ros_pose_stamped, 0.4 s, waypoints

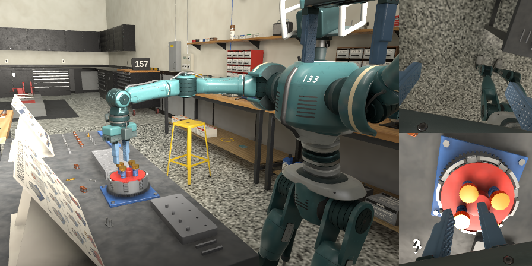R 600 -300 1012, 0 0 -100, -89 -45 0, 31. L 435 408 1361, 0 0 -100, 0 -100 0, 110. Base. Camera 836 738 1355, -45 -86 -23, -89 46 1
right_pose: {position: {x: 0.6003, y: -0.2997, z: 1.0119}, orientation: {x: -0.851, y: 0.524, z: 0.001, w: 0.000}}
right_gripper: {position: 0.0311}
left_pose: {position: {x: 0.4347, y: 0.4078, z: 1.3605}, orientation: {x: -1.000, y: 0.000, z: 0.000, w: 0.000}}
left_gripper: {position: 0.1100}
base: {forward: 0.0000, left: 0.0000, turn_left: 0.000}

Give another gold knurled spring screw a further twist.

right_pose: {position: {x: 0.6006, y: -0.2776, z: 1.0049}, orientation: {x: -0.996, y: 0.089, z: 0.000, w: 0.000}}
left_pose: {position: {x: 0.4347, y: 0.4079, z: 1.3605}, orientation: {x: -1.000, y: 0.000, z: 0.000, w: 0.000}}
base: {forward: -0.0001, left: 0.0000, turn_left: 0.000}
